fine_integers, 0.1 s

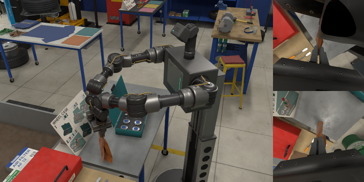R 623 -31 1090, -3 17 -98, -99 -15 1, 4. L 613 44 1092, 2 -17 -99, -99 -14 1, 7. Base. Camera 734 1236 2168, -23 -81 -54, -96 29 -2
62339,-3106,108972,-22910,19717,2097,364,61254,4419,109157,22808,-19768,1910,724,0,0,0

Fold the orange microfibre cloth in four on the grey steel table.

62459,-3087,108451,-22687,20050,1984,58,61470,4538,108534,22659,-19946,1912,695,-1,0,2
